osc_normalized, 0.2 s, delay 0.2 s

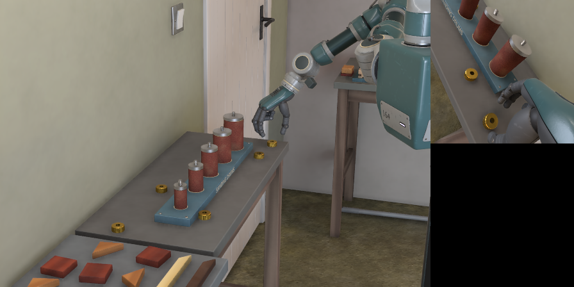R 202 -543 47, 0 0 -100, 100 -4 0, 50, tips 15 15 124, 23 79 125, 7 79 126, -10 40 66, -21 39 60. Base. Camera 896 1414 752, -24 -91 -34, -97 25 0

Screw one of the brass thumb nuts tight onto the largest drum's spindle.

[0.000, 0.000, 0.000, 0.000, 0.000, 0.000, -0.04, 0.000, 0.000, 0.000, 0.000, 0.000, 0.000, 0.000, 0.000, 0.000, 0.000, 0.000, 0.000, 0.000, 0.000, 0.000, 0.000, 0.000, 0.000]
